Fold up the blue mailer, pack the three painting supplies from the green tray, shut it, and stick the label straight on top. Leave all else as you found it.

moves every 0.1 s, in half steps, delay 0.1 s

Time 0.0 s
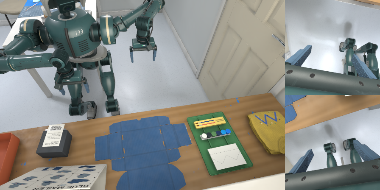C552 R414670386499600501401499489110e340625394 L499656435500600499401500488110e518609507

hold
R500496500 L500496500
R500484500e500484500 L500484500e500484500
R500468500e500468500 L500470500e500468500
R500456500e500458500 L500456500e500458500
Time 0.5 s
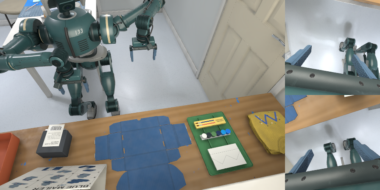C552 R414667386499600501401499489110e340624394 L499654435500600499401500488110e518608507

R500448500e501454502 L500448500e500456500
R500452500e501454502 L500452500e500456500
R500456500e500456500 L500456500e500458500
R500460500e500460500 L500460500e500458500
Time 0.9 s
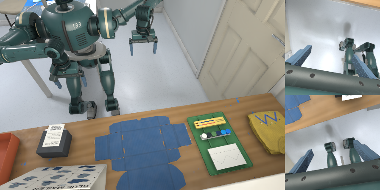C552 R414657386499600500401499489110e340614394 L499644435500600499401500488110e518599507

R500458500e500458500 L500458500e500458500
R500460500e500458500 L500458500e500458500
R500460500e500458500 L500458500e500458500
R500458500e500458500 L500460500e500458500
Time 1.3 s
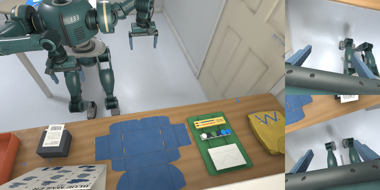C552 R414647386499600501401499489110e340605394 L499634435500600499401500488110e518589507

R500464500e500462500 L500464500e500460500
R500476500e499470498 L500476500e502466499
hold
hold
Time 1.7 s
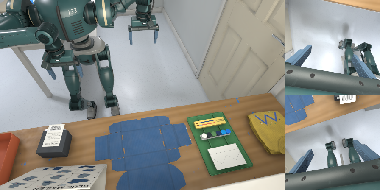C552 R414641386499600500401499489110e340597394 L499628435500600499401500488110e518581507

hold
L500498500
hold
hold
B501502500
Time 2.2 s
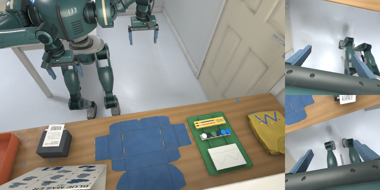C552 R414641386499600501401499489110e340596394 L499628435500600499401500488110e519581507

B503506501
B504509501
B506513501
B507516502
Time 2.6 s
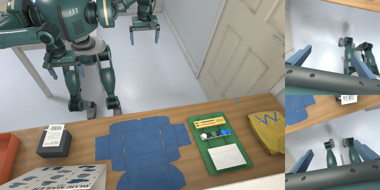C552 R417641386499600501401499489110e342596393 L501628434500600499401500488110e521581506

B509519502
B510522502
B511525503
B512528503
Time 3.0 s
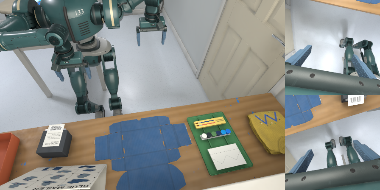C552 R425641383499600500401499488110e351596390 L510628432500600499401500488110e529581504

B514530503
B515532503
B516534504
B516535504
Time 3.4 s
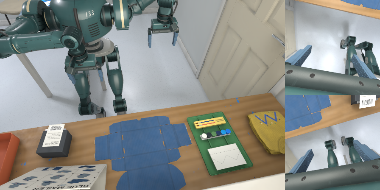C552 R440641379499600501401499487110e365596385 L524628429500600499401500487110e542581501

B517537504
B517538504
B517539504
B518539504
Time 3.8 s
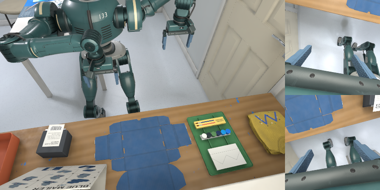C552 R458641374499600501401499486110e383596379 L541628425500600499401500486110e559581498

B518539505
B518539505
B517538504
B517537504
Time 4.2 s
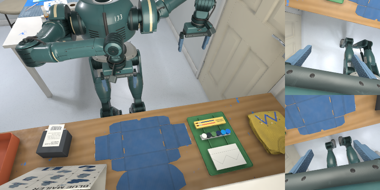C552 R477641369499600501401499485110e403596373 L560628421500600499401500484110e577581494

B517536504
B516535504
B515533503
B514531503
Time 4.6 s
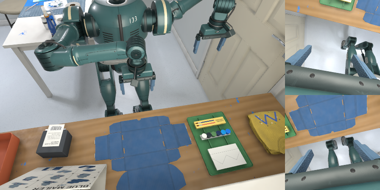C552 R495641365499600501401499483110e421596368 L578628417500600499401500483110e593581491

B513529503
B512526503
B511523503
B509520502
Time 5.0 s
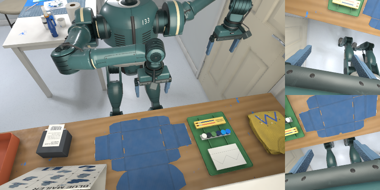C552 R510641361499600500402499483110e435596364 L592628415500600499402500482110e606581488

B508518502
B506515502
B505511501
B503507500
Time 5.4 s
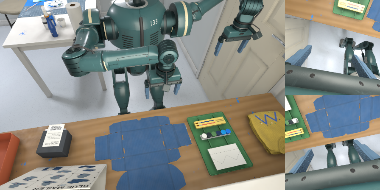C552 R519641359499600500402499482110e444596361 L600628414500600499402500481110e615581487

B502504500
hold
hold
hold
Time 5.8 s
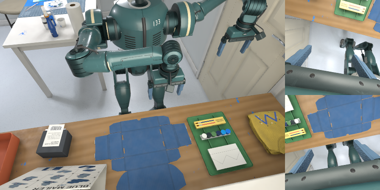C552 R521641359499600500402499482110e447596361 L603628413500600499402500481110e617581487

hold
Le513524495
Le525546488
Le528554484
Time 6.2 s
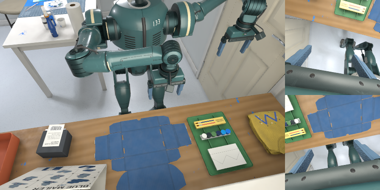C552 R521641359499600500402499482110e446596361 L602628413500600499402500481110e618582486

Le524552482
R491500496503506496500 L494502497e523550476
R463496482511524487500 L482508487498500501500e524550464
R437492473521542477500 L470514480
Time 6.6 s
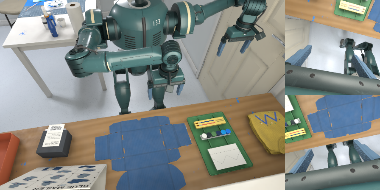C552 R521641359500600501401500483110e445597361 L602628413500600499402500481110e623594482

R429490480530556467500 L466516476497500499500
R440484490536564462500 L466518476496500500500
R453476498542566461500 L467518477
R465468503545564461500 L467518477498500501500e515584421
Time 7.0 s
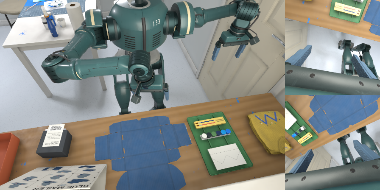C552 R507639354526595517406522525110e421604361 L595631408500600496402499481110e628604472

R473462506546562463500 L466518476497500502500e504556434
R481456506548562462500 L464516476496502500500e500534447
R485452502550560463500 L465516478e499522453
R489446497553556464500 L467516477497500499500e498518455
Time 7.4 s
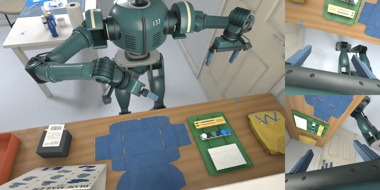C552 R501630355561575525437527573110e401612369 L588635403499600494402498482110e630617458

R492442490556554464500e444516540 L467518477496500500500e495510462
R492440486558552465500 L467518477e496508463
R491440480560548464500 L466516476497500502500e494502464
R488442475562546463500 L466516476497500502500e495504466
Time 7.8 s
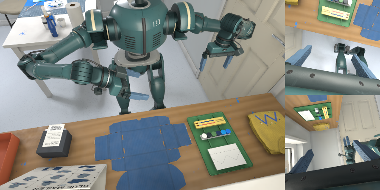C552 R499618353587546519479501598110e388616378 L581639398500600492402498482110e629620448

R487444468565546464500 L467516477497502502500e493504467
R484448463566544466500 L467516477496502500500e493500467
R482454455566540466500 L467518477496500500500e495498471
R480462452567538465500 L467518477497500502500e492498470
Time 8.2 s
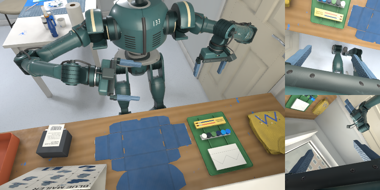C552 R496606346599516500507455589110e381617386 L574642393499599489402497483110e627620441

R478468448569536464500 L467516477497500502500e492498470
R475476447569536464500 L467516477496500500500
R473488444570534466500 L467516477496500500500
R473496444570532466500 L466518476
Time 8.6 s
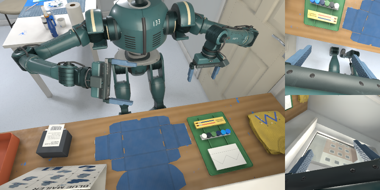C552 R492599335597497475511415551110e377616390 L567646387499599487402496483110e625621433

R473508444572532465500 L467518477497502502500
R474520446572532465500 L467516477
R475530450572532465500 L467516477496500500500
R477542454571530467500 L466516476496500500500
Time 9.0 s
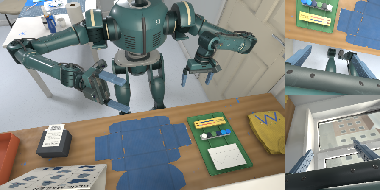C552 R486601323586494450493400499110e376608392 L559650382498599485401495484110e622624425

R477554458572530469500 L467516477496500500500
R481564465571530472500 L467516477
R484572475571532475500 L467518477497500502500
R486578483571532476500 L467518477
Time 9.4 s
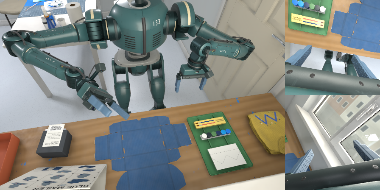C552 R481611314572509431465419453110e377599392 L552653377498598482402495483110e617627417

R487584493570534477500 L467516477496502500500
R488588502569534480500 L467516477496502500500
R490592515569534484500 L467516477496500500500
R489592525568536487500e521492479 L467516477497500502500
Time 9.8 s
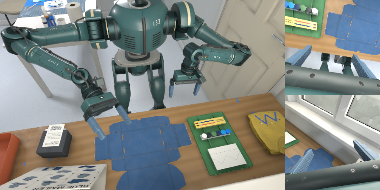C552 R478629312557536426440458432110e381594388 L545657372497598479401494484110e612630410

R488592536566538491500 L467518477497500502500e478504478
R489592547566538495500 L467518477496500500500e480496477
R489586559564538499500 L467516477e477498476
R484580566562540504500 L467516477497500502500
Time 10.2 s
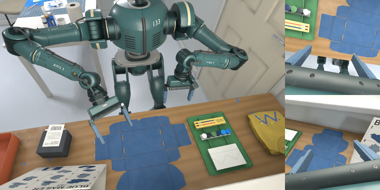C552 R475649319541567438419495441110e386592384 L538661367497597477402493484110e606631405

R480574575559540508500 L466516476497500502500
R479564578554536511500 L467516477496502500500
R482546570546528513500 L467516477496502500500
R485530552532522512500 L470514480
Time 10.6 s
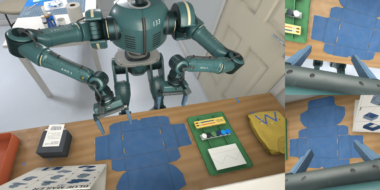C552 R471665335521591464405510469110e392590379 L531664361496597475401492485110e601632400

R494514526516512507500 L484508488498500501500
R498504508505502502500
hold
hold
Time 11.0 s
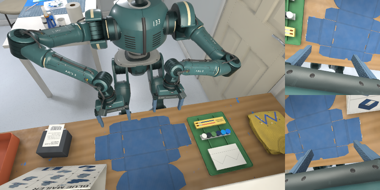C552 R469669342513596476402508481110e394590378 L527666358496596473401492485110e597633398

R510538485506500503500e532506475 L505530509507500501460
R520576470516500507500e556522453 L510558517515500503460
R524590464519500510500e568536446 L515572519518500504460
R523586467519500510500e571540451 L513570520518498504465
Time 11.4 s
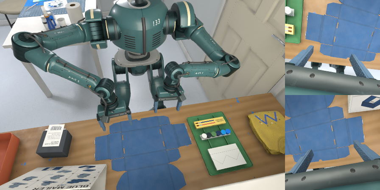C552 R471677339510598482402507481110e400592373 L528673360495598478402492485095e598636400

R524586469517500511500 L512568521517500502500
R524588469517502509500 L513568520517500502500
R518590474513502507500 L511568517515500503500
R511588483509500504500 L509568516513500502500
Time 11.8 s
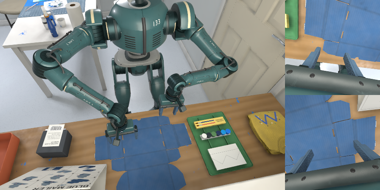C552 R476696332502600496402501482110e415603363 L531688364493599492402492483060e600643404

R506566490 L506570510508500502500
R502540495 L503568505
R499520498498500501500 L502558503502500499500
R498520501e508506498 L500546500e495512503
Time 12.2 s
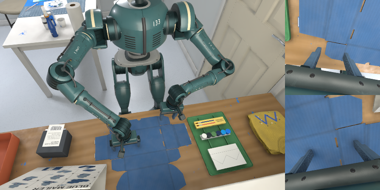C552 R478710330500600500402500482110e422613361 L532703367491600498402491482060e600649408

R498520501 L499526498
hold
hold
L483510494
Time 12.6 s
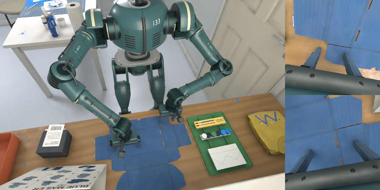C552 R478710330499600499402499482110e423613361 L532708367493600498402493483060e599650408

L470508491
L467506491
R500520500 L474504494
L484496495
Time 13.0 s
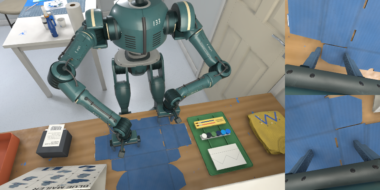C552 R478710330499600499402499482110e423613361 L529708366495600499402495482063e596651406

L488488495
L485476494
L483466494498500505500
L476462493498500508500
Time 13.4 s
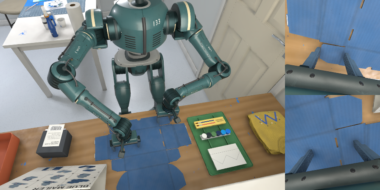C552 R478710330499600499402499482110e423613361 L528706366494600499402494482063e595650405

L470460491
L463462491498502513507
L455466489496502518500
L452476488494502526500
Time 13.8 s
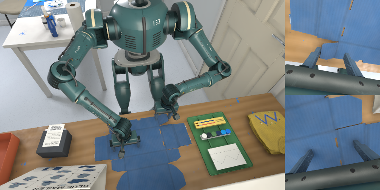C552 R478710330499600499402499482110e423613361 L524697365491600499402491481063e594648403

L449488487494502531500
L445502487493502533500
L438516487493502533500e494526515
L443538488495502528500e489530513
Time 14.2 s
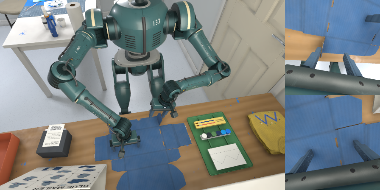C552 R478710330499600499402499482110e423613361 L517691364477597496404477482061e594649403

L457558489497500520500
L466552492
L479548496
L490532499
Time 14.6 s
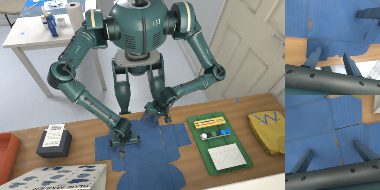C552 R478710330499600499402499482110e423613361 L505700362461592493410460484060e590655405

L502508499500500500500
L516482500503500489500
L536462498505500476500
L553464473505500472500
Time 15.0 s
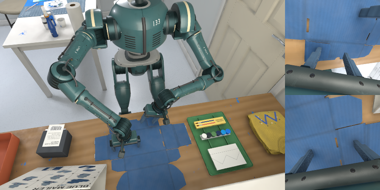C552 R478710330499600499402499482110e423613361 L504702362462592493409461484060e589656405

L566484445504500475500
L569500430504500482500
L568508425502500487500
L567512426503500489500
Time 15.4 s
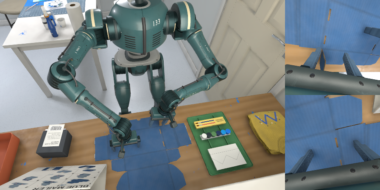C552 R478710330499600499402499482110e423613361 L517697355479598496404479483060e589648399

L565514427501500490500
L558518424500500491500
L552524421501500493500e473480476
L543526417501500493500
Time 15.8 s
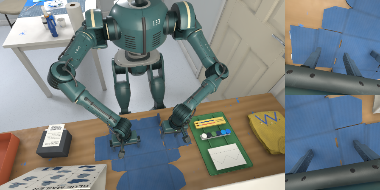C552 R478710330499600499402499482110e423613361 L532699337487599498402487482060e587645396

L536530421501500493500
L520536450
L506540483
L501528497
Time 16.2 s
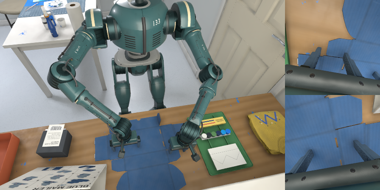C552 R478710330499600499402499482110e423613361 L540705323491600499402491482060e577642390

hold
hold
L481512495
L465508490
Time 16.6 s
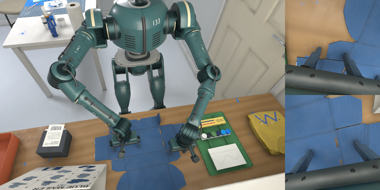C552 R478710330499600499402499482110e423613361 L540707322492600498402492482060e576643390

L462506489
L474504494
L487498498
L487490498
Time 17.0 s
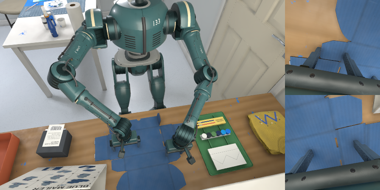C552 R478710330499600499402499482110e423613361 L536707321493600499402493482062e572642389

L485478497
L482468496
L475464496498500505500
L468464495499500507500
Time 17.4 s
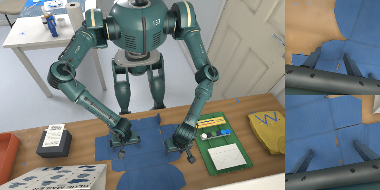C552 R478710330499600499402499482110e423613361 L536704321493600499402493482062e573641388

L459466493500500512500
L454468491498502517500
L449480491495502524500
L449492491495500528500
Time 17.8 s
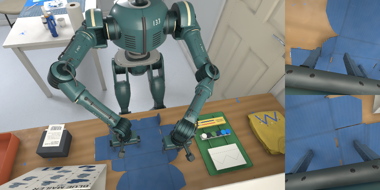C552 R478710330499600499402499482110e423613361 L530694320487599498403487481062e572638387

L444506490495500532500e500516504
L437518489495502532500
L442540491496502525500
L457560492499500519500
